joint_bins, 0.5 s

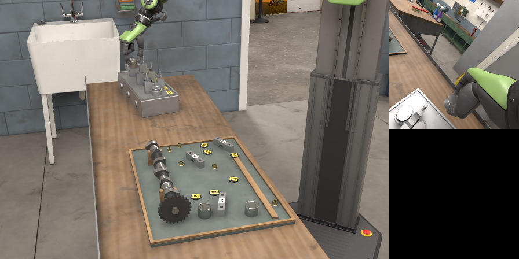R joints -58 97 60 14 119, 359 -707 1056, 0 1 -100, 89 -45 0, 15, tips 15 26 124, 15 68 125, 6 44 63, -10 43 56. Torso joints 897. Base. Camera 1739 289 1562, -80 -43 -43, -47 89 -1

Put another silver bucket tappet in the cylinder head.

127 129 128 128 129 0 128 128 128 128 128 128 128 128 128 128 128 128 127 115 129 102
